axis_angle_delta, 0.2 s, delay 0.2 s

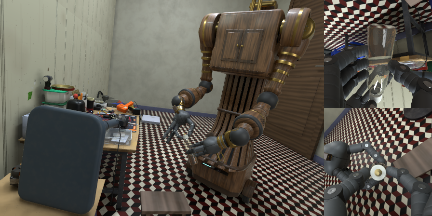R 433 -80 436, 53 65 -54, 41 -76 -50, 23, tips 0 -21 145, 23 103 129, 0 20 147, -23 102 129. L 442 -26 373, 8 -81 -59, 99 0 13, 29, tips 0 25 144, 23 -22 145, 0 -22 145, -23 -22 145. Camera 1212 332 731, -79 -58 -20, -61 78 15

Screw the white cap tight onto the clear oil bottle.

right position: 0.0 0.0 0.0; gripper: 0.3; thumb: 0.0 2.4 -1.1; index: 0.0 -0.7 0.5; middle: 0.0 -3.7 -2.0; ring: 0.0 -0.6 0.5
left position: 0.0 0.0 0.0; rotation: 0.20 -0.39 0.90 0.2; gripper: 1.4; thumb: 0.0 -2.6 -1.1; index: 0.0 1.3 -0.4; middle: 0.0 1.3 -0.4; ring: 0.0 1.3 -0.4
